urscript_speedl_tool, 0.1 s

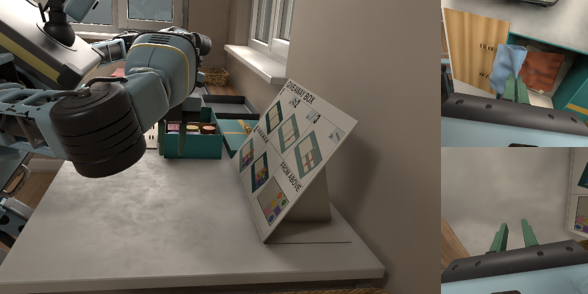R -84 294 747, -1 100 1, 99 1 14, 29. L -124 326 1294, -28 96 -5, 95 28 14, 3. Base. Camera 444, 3 35 94, 100 -7 0

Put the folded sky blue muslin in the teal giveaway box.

speedl(in_tool([0.000, 0.000, 0.000, 0.00, 0.00, 0.00]), a=5) # right
rq_move(188) # right
speedl(in_tool([0.004, 0.084, 0.023, 0.13, 0.00, -0.01]), a=5) # left
rq_move(245) # left
set_base([0.000, 0.000, 0.00])
